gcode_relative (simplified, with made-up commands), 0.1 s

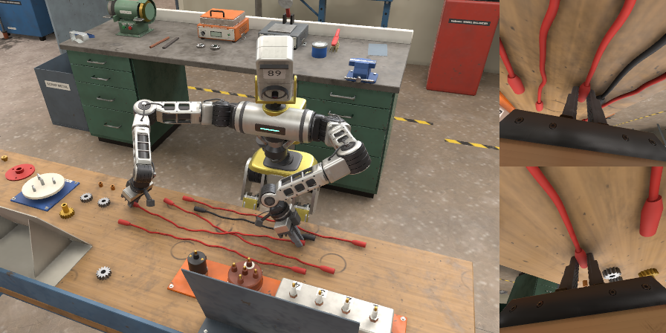R 401 -465 17, -14 -48 -87, 96 -29 0, 17. L 407 195 17, -4 49 -87, -100 -8 0, 17. Base. Camera 1431 411 1070, -76 -29 -58, -33 94 -3

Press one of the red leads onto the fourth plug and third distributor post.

T1 G91 G1 X1.3 Y2.0 Z13.2 A3.2 B-1.1 C0.0 S0.0
T2 G91 G1 X1.3 Y0.7 Z12.8 A-3.3 B-0.4 C0.3 S0.0
